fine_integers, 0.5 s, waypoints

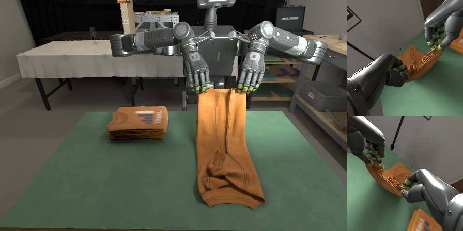R 535 -69 196, 7 18 -98, 96 24 12, 0, tips 16 43 122, 20 57 125, 5 57 125, -13 52 121, -28 55 110. L 537 70 195, 7 -17 -98, -96 27 -11, 0, tips 16 -46 121, 21 -59 126, 4 -55 124, -12 -52 122, -28 -54 109. Base. Camera 1265 -152 510, -86 -4 -51, -3 100 -2
53546,-6896,19568,-18847,-24322,-2885,0,1556,4302,12235,2042,5708,12493,453,5698,12460,-1274,5246,12144,-2774,5454,10956,53683,6976,19546,18546,-24600,2794,0,1604,-4585,12144,2054,-5895,12558,372,-5528,12439,-1244,-5185,12195,-2775,-5377,10924,0,0,0

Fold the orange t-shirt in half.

56878,-7087,21278,-19050,-23877,-2734,0,1608,4804,12063,2077,5217,12279,464,5494,12356,-1275,5240,12145,-2760,5545,10958,57055,6978,21210,18571,-24232,2646,0,1792,-6058,11394,1989,-4398,11963,413,-4981,12161,-1245,-5267,12196,-2759,-5470,10926,-9,-6,0
